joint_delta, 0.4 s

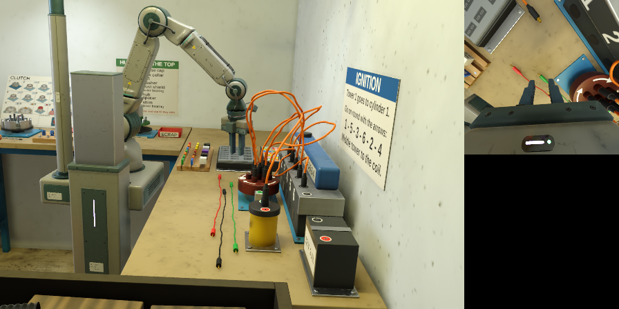R joints 95 14 6 119 3 44 -58, 72 -420 127, 6 -5 -100, -56 -83 1, 27. Torso joints 500. Base. Camera -1422 -523 512, 96 8 -26, 9 -99 4

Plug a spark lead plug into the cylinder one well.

R407567542413364585579500 B500500500
